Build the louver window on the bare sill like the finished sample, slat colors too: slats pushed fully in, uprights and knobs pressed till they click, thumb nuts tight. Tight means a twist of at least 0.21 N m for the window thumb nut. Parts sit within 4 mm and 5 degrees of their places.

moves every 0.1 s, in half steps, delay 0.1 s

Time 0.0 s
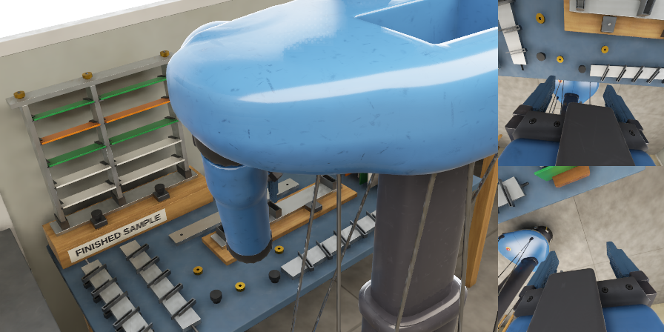C532 R655706580500600500588500548094e610664516 L490707534500600500588500548094e487673458

hold
R493502499500502500500
R484506499500506500500
R465514497500514500500
R445524493500524500500
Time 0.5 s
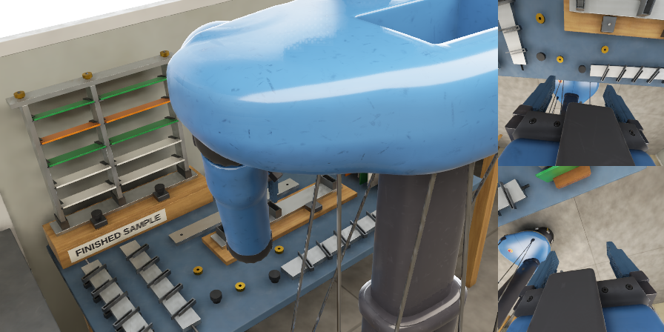C532 R653707580500600500589500545094e609665516 L490707534500600500588500548094e487673458

R425534492500532500500
R406542490498538501475
R395546487498542501500
R394548488500544500500
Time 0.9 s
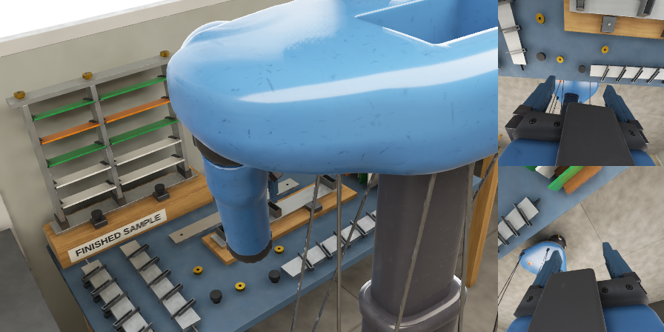C532 R634715578500600499598500520073e600671510 L490707534500600500588500548094e487673458

R394548488500544500500
R394546488500544500500
R394544488500544500500
R394546488501546502500
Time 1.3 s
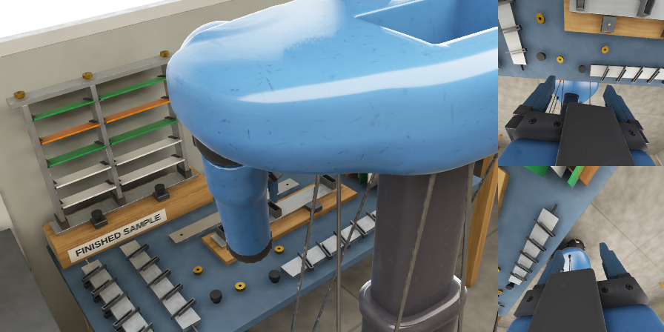C532 R611726575501600499599499486069e589676501 L490707534500600500588500548094e487673458

R395546485501546502500
R394546483501544502500
R395548482501544502500
R395548482501546502500
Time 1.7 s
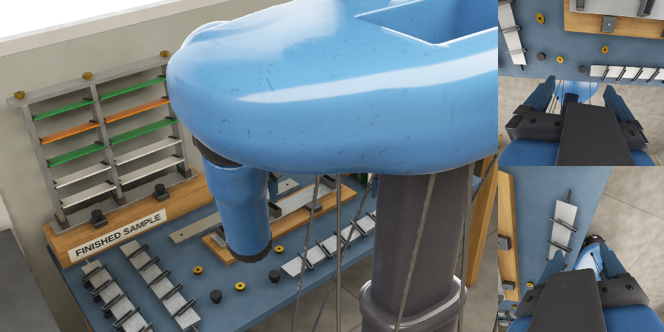C532 R587736572500600499588499453069e582678493 L490707534500600500588500548094e487673458

R398548483501546502500
R404548485500546500500
R422548487500538500500
R446546491503526501500
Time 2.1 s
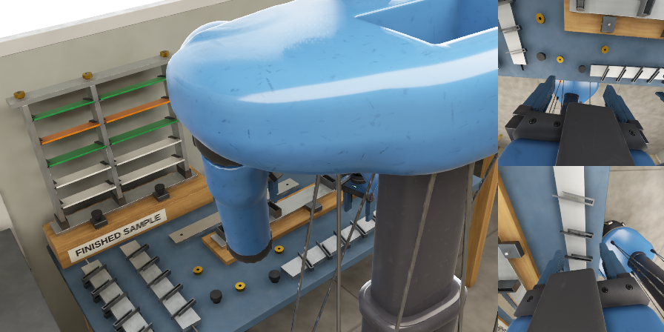C532 R567746569501600499570499428069e578678490 L490707534500600500588500548094e487673458

R470544497501516502500
R489544501
R498534501
R502518499501500502500
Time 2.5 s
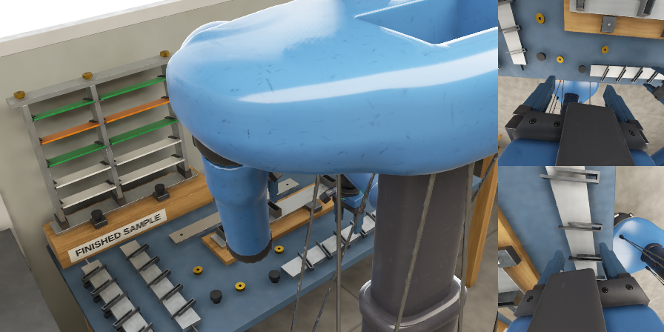C532 R559756568501600499560499420069e577678492 L490707534500600500588500548094e487673458

hold
R500500500
hold
R500500500
hold
R499506498
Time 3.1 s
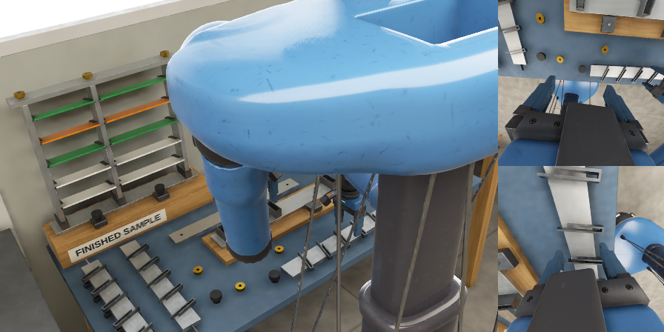C532 R559758568500600500560500420069e577678493 L490707534500600500588500548094e487673458

R499514498
R500520500
R500526500
R500528500
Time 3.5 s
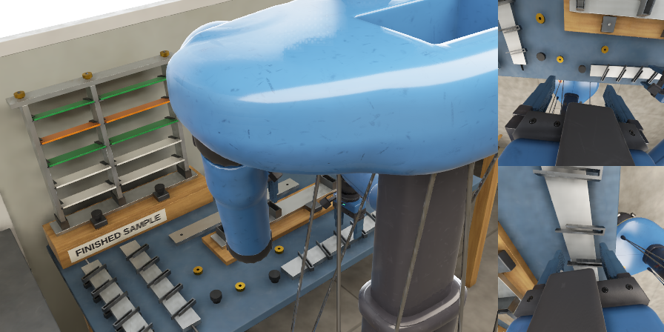C532 R559761567500600500560500420069e576678494 L490707534500600500588500548094e487673458

R500524500502500499500
R500516500
R499508498
R500502500
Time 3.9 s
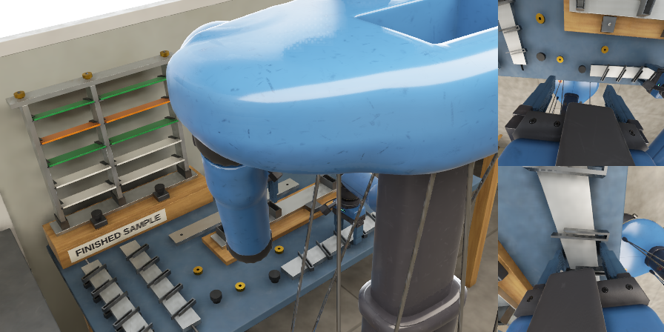C532 R559767568500600500560500420069e576677495 L490707534500600500588500548094e487673458

hold
R500500500
R500500500500500500460
R500500500500500500460
R500500500500500500460
hold
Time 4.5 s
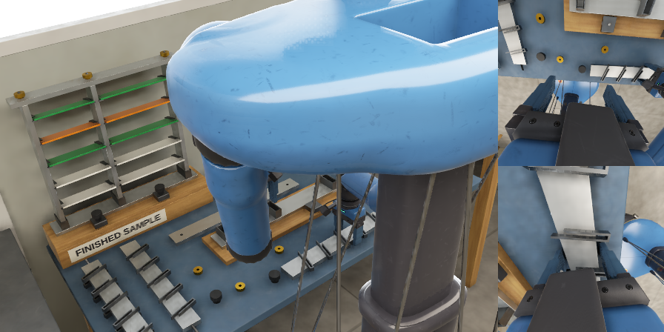C532 R559767568500600500560500420069e576677496 L490707534500600500588500548094e487673458

R500498500500500500460
R500498500500500500490
R500498500500500500490
R500498500500500500490
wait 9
R501486497
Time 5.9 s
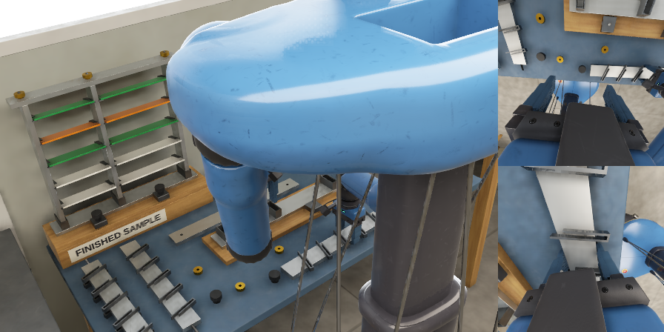C532 R559767568500600500560500420055e576677496 L490707534500600500588500548094e487673458

R501472497
R500456500
R498444501501498502500
R492442497503490505500
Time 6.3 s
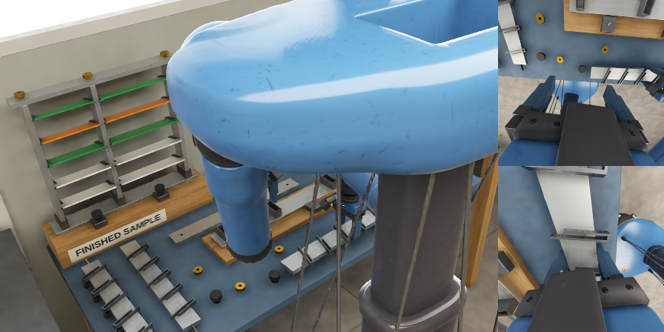C532 R559760568500600501560501420055e576678493 L490707534500600500588500548094e487673458

R487446495504482509500
R479442494510474515500
R473438491513468518500
R468432489514464520500
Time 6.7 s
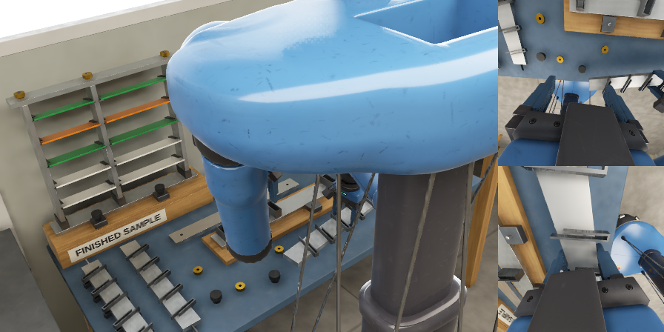C532 R556749567493600505570509429055e578679487 L490707534500600500588500548094e487673458

R465430488514462520500
R467430487516462519500
R466432485517464521500
R466432485515464522500
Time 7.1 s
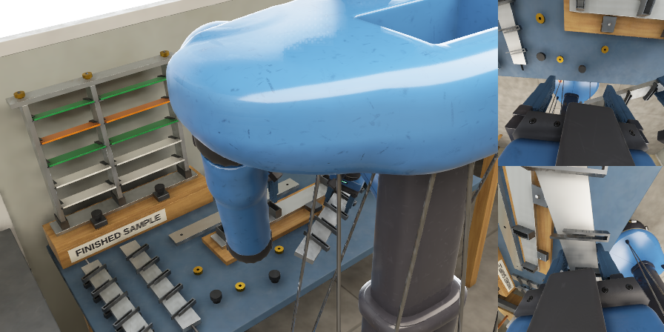C532 R548732564474596513586529458055e580680479 L490707534500600500588500548094e487673458

R468432485514464520500
R472440485512468516500
R476450487512474514500
R483466493507484510500
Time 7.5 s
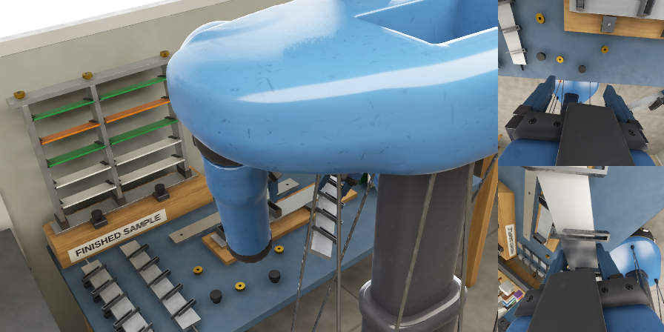C532 R542718560457589514588545485055e581680475 L490707534500600500588500548094e487673458

R491480495503490505500
R496490497
hold
R500498500
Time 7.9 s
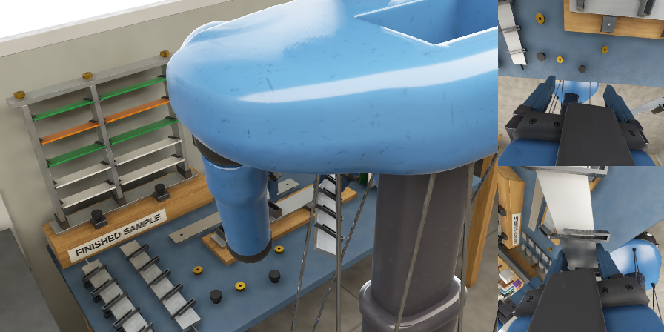C532 R540715560453587514587548492055e581680474 L490707534500600500588500548094e487673458

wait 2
R500504500e500506500 L499506498e500506500
R500516500e500518500 L500518500e500518500
R502528499e500532500 L500530500e500532500
R502540499e500540500 L500540500e500540500
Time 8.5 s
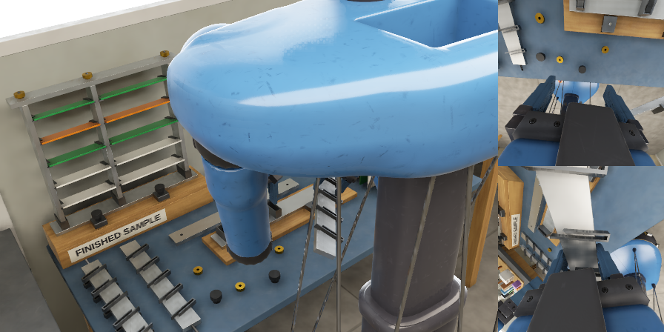C532 R540716560453587514587548492055e581681474 L490709534500600500588500548094e487675458

R500548500e501542497 L500548500e501542497
R499546498e501540497 L500548500e501542497
R499540498e500540500 L501542497e499540498
R500536500e500540500 L501538497e500540500
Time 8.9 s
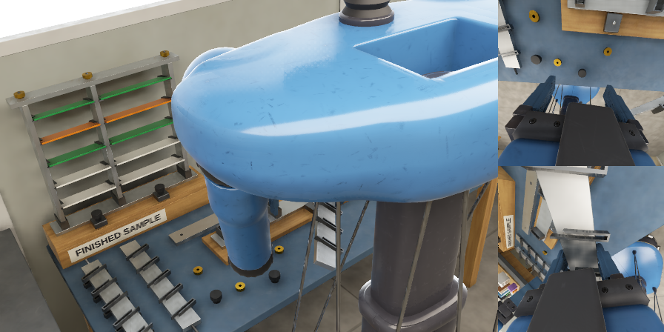C532 R540727560453587514587548492055e581690474 L490720534500600500588500548094e487684458

R500536500e500540500 L500538500e500540500
R502538499e500540500 L500538500e500540500
R502538499e500540500 L500538500e500540500
R500536500e500540500 L500538500e500540500
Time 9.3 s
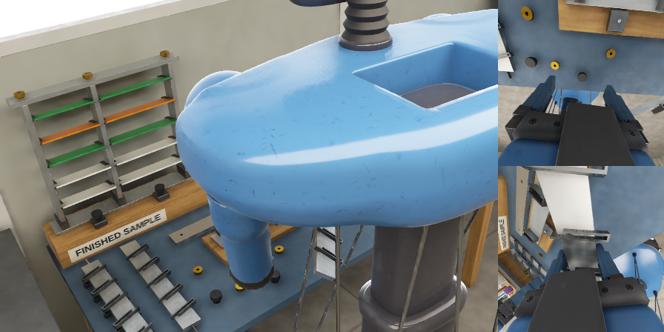C532 R540736560453587514587548492055e581699474 L490728534500600500588500548094e487693458

R499538498e500540500 L500540500e500540500
R499538498e500540500 L500540500e500540500
R500536500e500540500 L499538498e500540500
R500534500e500540500 L499536498e500540500
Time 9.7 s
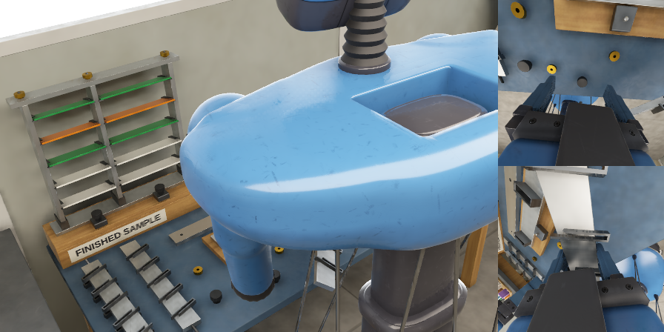C532 R540745560453587514587548492055e581708474 L490738534500600500588500548094e487702458

R502534499e500540500 L500536500e500540500
R502526499e499540503 L500528500e500538504
R500514500e499526503 L500514500e499526503
hold
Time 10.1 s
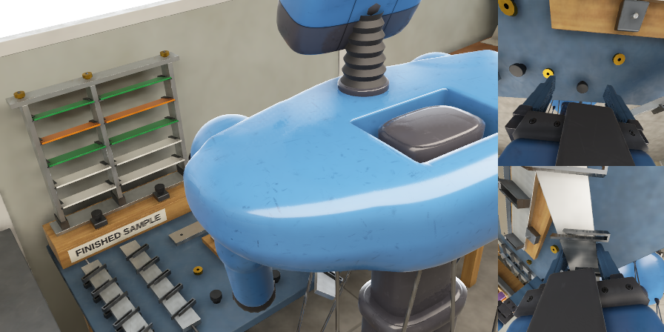C532 R540752560453587514587548492055e581717474 L490745534500600500588500548094e487710458

hold
hold
hold
hold
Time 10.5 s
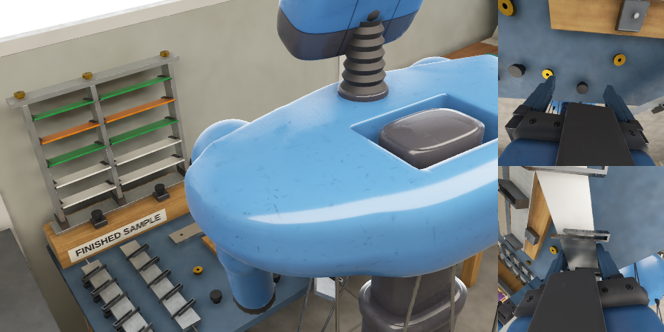C532 R540753560453587514587548492055e581718475 L490746534500600500588500548094e487711458

R496494500502496504500
R488488503504492507500
R480478510509486509500
R470468512512480512500
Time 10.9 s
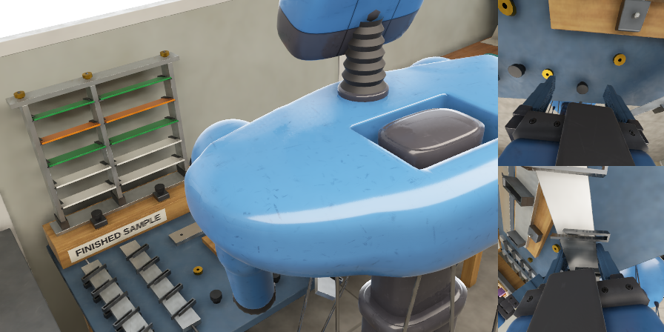C532 R538752560451586514586550495055e581718475 L490746534500600500588500548094e487711458

R459456516515474517500
R452448519519468520500
R450446520522466523500
R447446519520468523500
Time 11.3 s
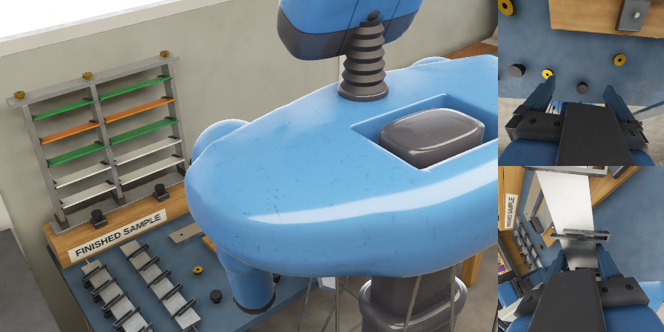C532 R530743564439578513579559519055e580718480 L490746534500600500588500548094e487711458

R446444517520468523500
R448444517522468523500
R449446518522468523500
R451446518520466522500
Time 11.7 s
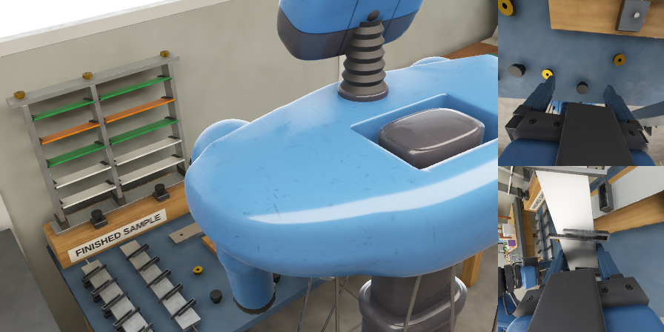C532 R516730569422562506556565551055e578717489 L490746534500600500588500548094e487711458

R452446515521466521500
R451446513522468523500
R450446511522470523500
R449446509522470523500
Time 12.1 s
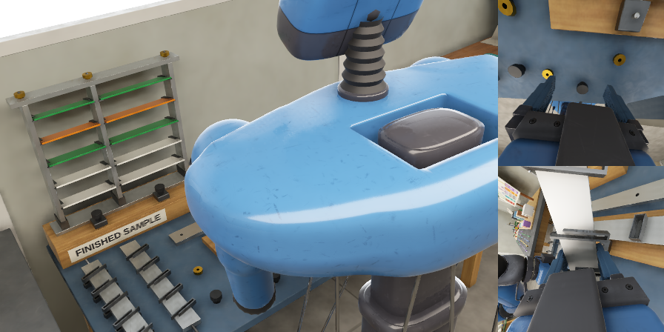C532 R505718572412548494529561573055e575715500 L490746534500600500588500548094e487711458

R448444508523470524500
R447442506523470524500
R445440502521470525500
R441438498520470528500
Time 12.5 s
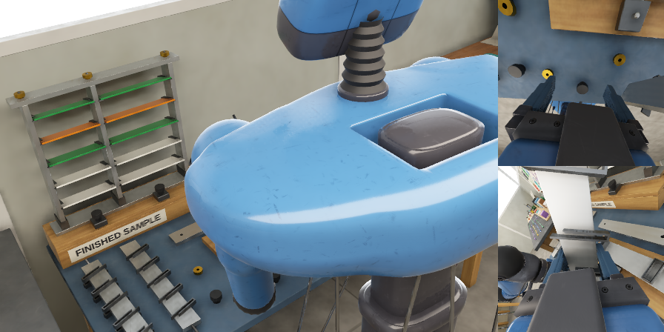C532 R493706574408534480499549587055e570710511 L490746534500600500588500548094e487711458

R437440493519472529500
R435440490517472530500
R434442488517472530500
R433444486517472530500
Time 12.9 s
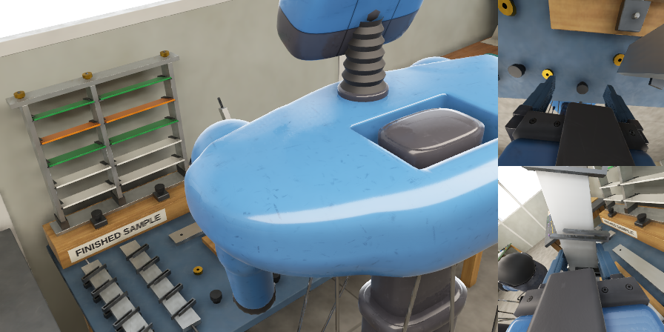C532 R479693572409517463469532590055e563704521 L490746534500600500588500548094e487711458

R433450486517474530500
R437458486517476530500
R451472486517482525500
R463488489514488520500
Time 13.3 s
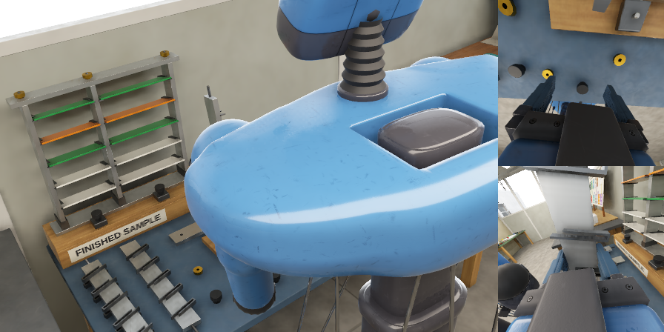C532 R464683569416502446447510584055e552694530 L490746534500600500588500548094e487711458

R479510493509492513500
R491524495
R499520498501500502500 L502500499
R500510500
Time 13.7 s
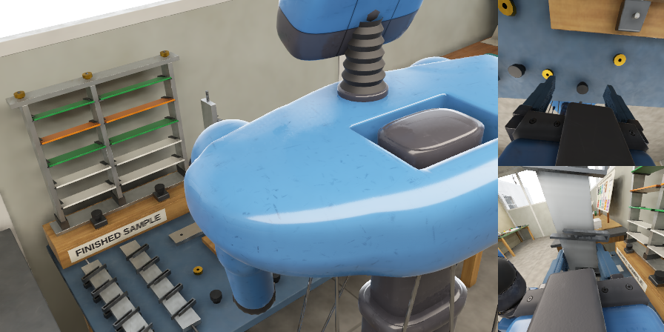C532 R460685568418499442442501582055e548690533 L490746534500600500588500548094e487711458

hold
hold
R502498499
hold
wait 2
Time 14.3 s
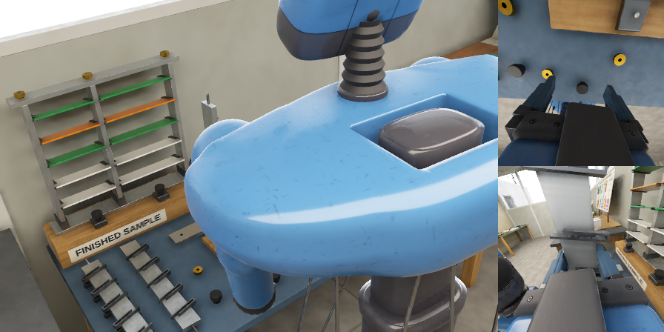C532 R460687568418499443442500582055e548690533 L490746534500600500588500548094e487711458

hold
R500500500
R501502502
R503502501
R503504501
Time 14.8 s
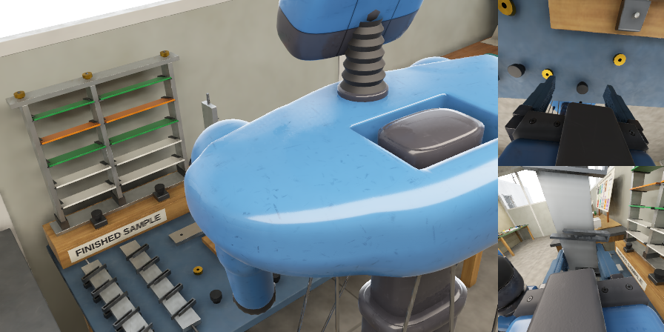C532 R460687569418499442442500582055e548690533 L490746534500600500588500548094e487711458

R500506500
R500508500
R499508498
R501508497
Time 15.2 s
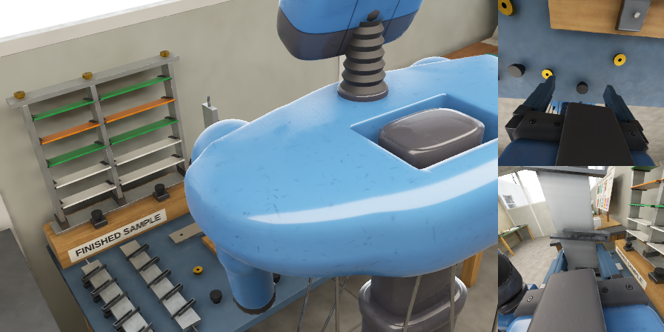C532 R460689569418499442442500582055e548690533 L490746534500600500588500548094e487711458

R501510497
R500510500
R500510500
R499508498
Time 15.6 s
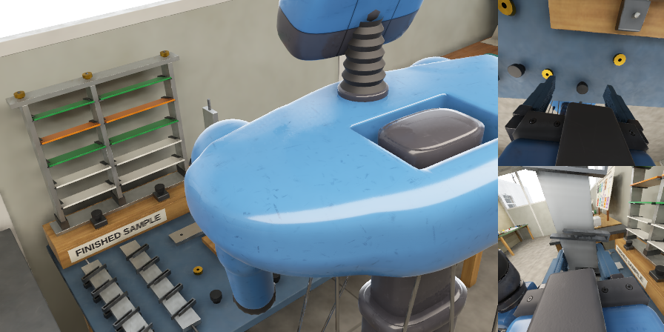C532 R460691569418499442442500582055e548690533 L490746534500600500588500548094e487711458

R499510498502500499500
R499510498
R501508497
R502508499
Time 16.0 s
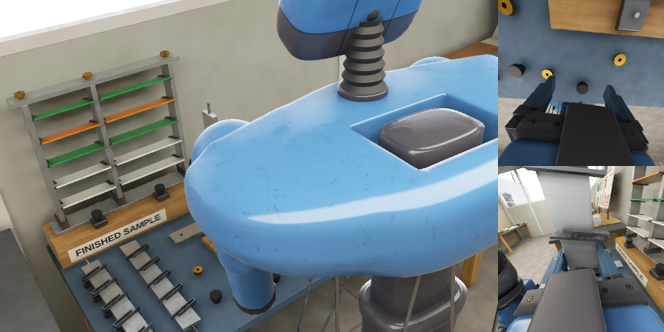C532 R460694568418499442442500582055e548690533 L490746534500600500588500548094e487711458

R500510500
R500508500
hold
R502504499
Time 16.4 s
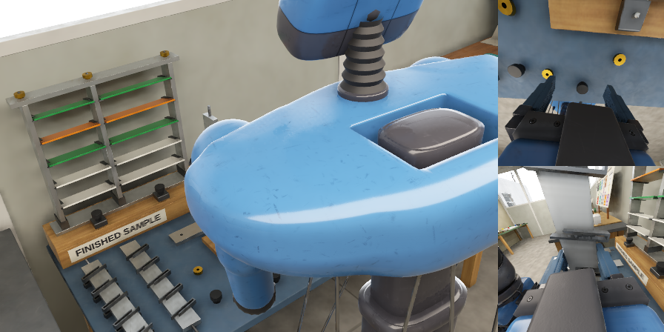C532 R460696568418499442442500582055e548689533 L490746534500600500588500548094e487711458

R500506500
R500508500
R500512500
R500514500
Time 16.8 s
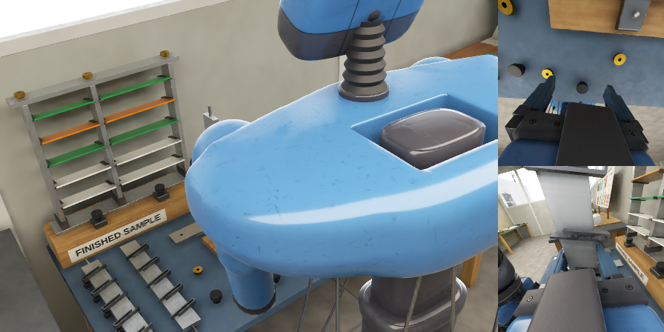C532 R460696568418499442442500582055e548689533 L490746534500600500588500548094e487711458

R499516498
R497520499
R497522499
R502522499
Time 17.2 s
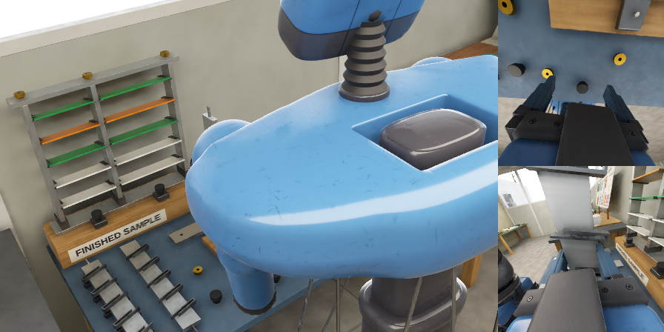C532 R460696568418498442442500582056e547689533 L490746534500600500588500548094e487711458

R502526499
R499502503500500500500
R500502500501500497500
hold
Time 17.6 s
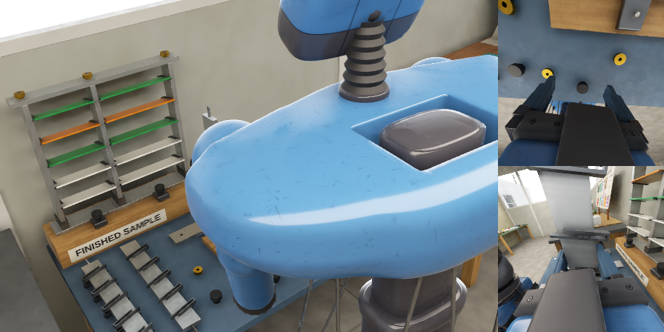C532 R460696568418498442442500582055e547689534 L490746534500600500588500548094e487711458

hold
hold
hold
R502498499
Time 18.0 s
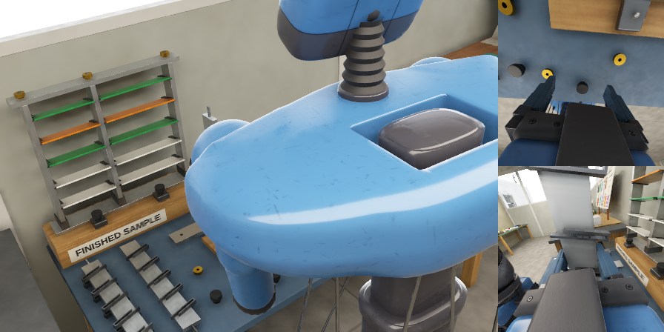C532 R460696568418498442442500582055e547689533 L490746534500600500588500548094e487711458

R502496499
R502494499
hold
R502492499501500497500
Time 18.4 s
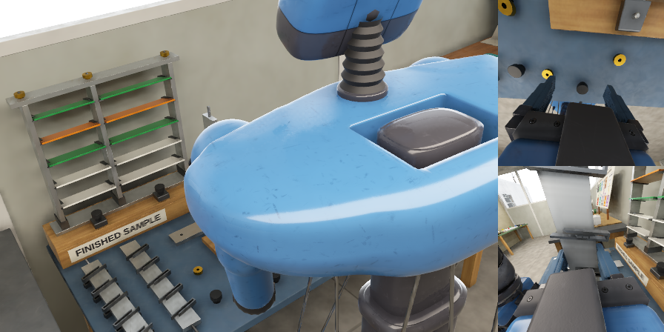C532 R460696568418498443443500582055e548690533 L490746534500600500588500548094e487711458

hold
hold
R502496499
R502500499500500500517
hold
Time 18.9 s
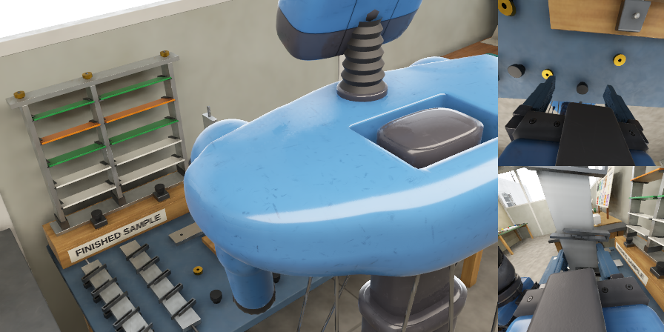C532 R460696568418499443443500582055e548690533 L490746534500600500588500548094e487711458

R502502499
hold
hold
hold
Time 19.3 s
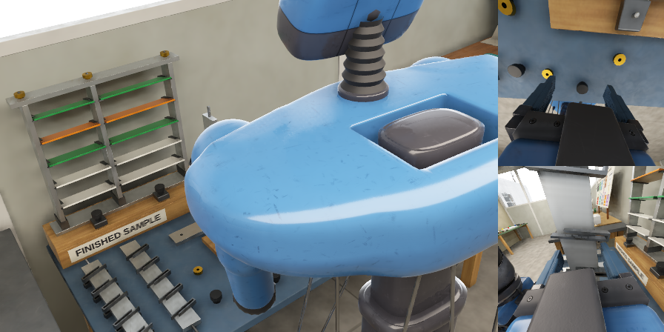C532 R460696568418499443443500582072e548689533 L490746534500600500588500548094e487711458

R500500500 L497500499
R507500505 L489500501
R520500513 L474500502
R534500524 L450500502500498500500
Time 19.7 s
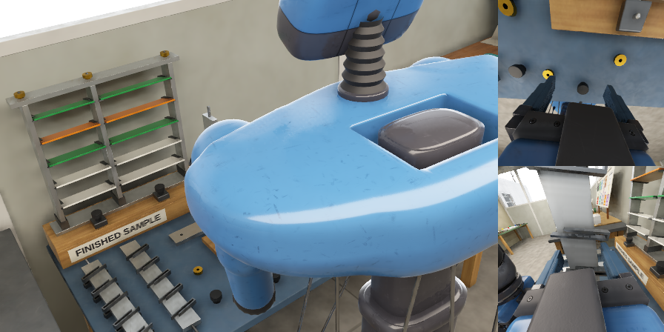C532 R461696569418499443443500582072e548689533 L489746534500600500588500548094e487711458

R544502530502500499500 L428502502500496500500
R545508523506502495500 L405504502500496500500
R541516511513504489500 L387504502498496501475
R545528500521510483500 L381502503498496501500
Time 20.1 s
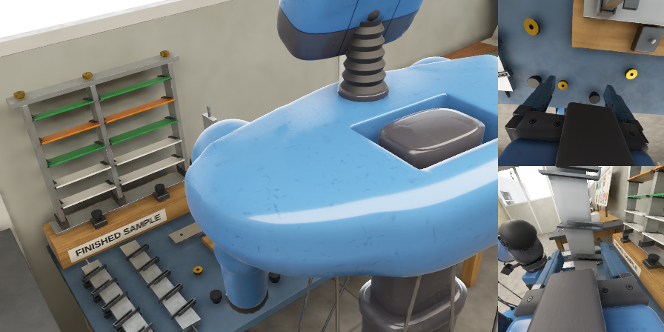C532 R470697574418502443443499582072e552689536 L474747535500600500587500550094e482711459

R551538491527514478500 L379500504501494502500
R561546483533516473500 L380500501501494502500
R567550478538518468500 L379500499501496502500
R574554475540520467500 L377502500501496502500
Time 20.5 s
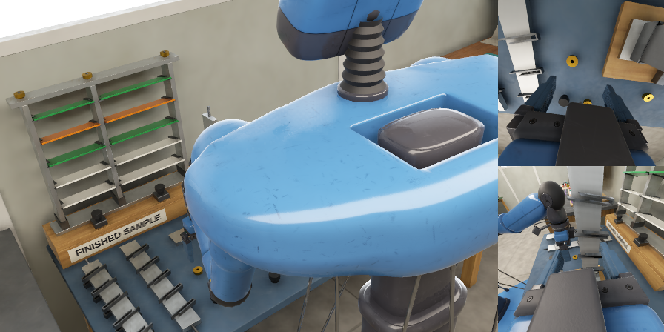C532 R481706573415526455451491587072e560700526 L447747535501600499585500553084e472708463

R579558475540520467500 L379504499501496502500
R581560474539520465500 L386506498501496502500
R581558474539520465500 L394508498501496502500
R581554474541520465500 L417514498
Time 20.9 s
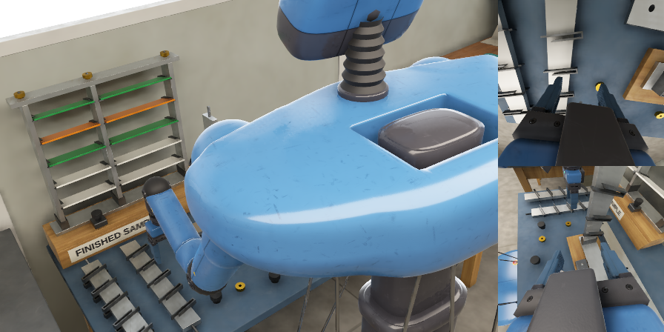C532 R496717568419555478460477589072e569712507 L423748535500600500583500555069e460702468

R584552472541522465500 L442520500501498502500
R585550469539522465500 L470532499
R588546470538520464500 L491540500
R589544472540520463500 L500530500
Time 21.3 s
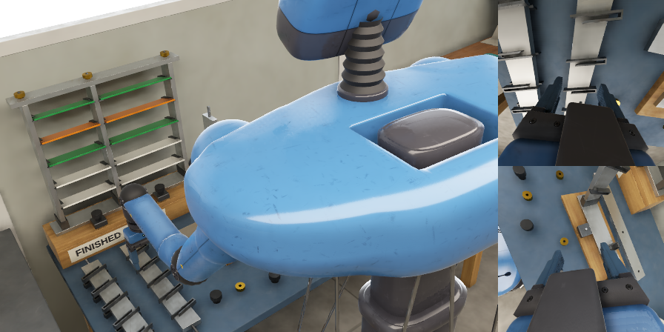C532 R517730561439578515467459585072e577718484 L407753535500600500582500557069e453698470

R589544472538520464500 L501514502
R581538474532516469500
R567530478527514473500
R547520486519510480500 L500500500
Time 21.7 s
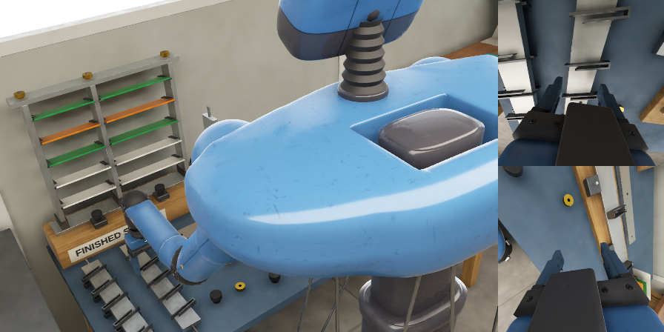C532 R537739555465583544467445577072e587717460 L406758535500600500582500557069e453698470

R528510493510504488500
R512504497505502496500
hold
hold
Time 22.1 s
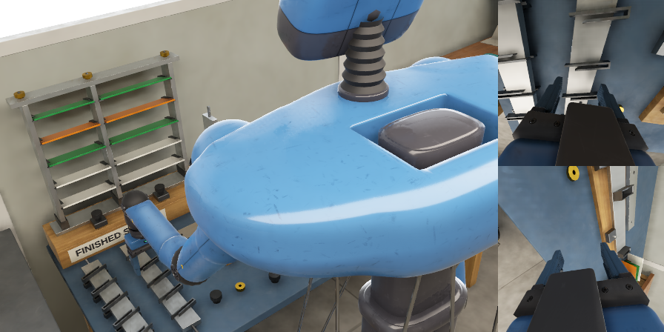C532 R544742553475581553464441573072e592714452 L406758535500600500582500557069e453698470

hold
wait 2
R500502500
hold
hold
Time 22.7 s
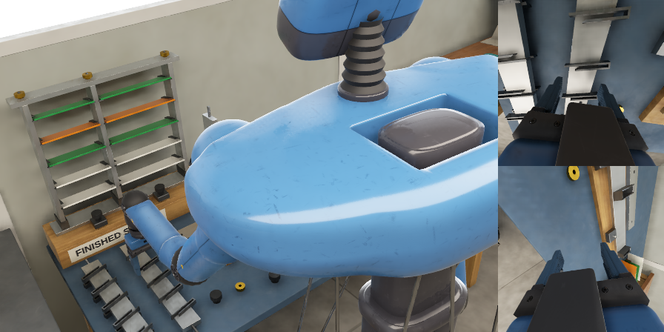C532 R544742553475581553465441573072e592714452 L406758535500600500582500557069e453698470

hold
L500508500
L500518500
L501528502
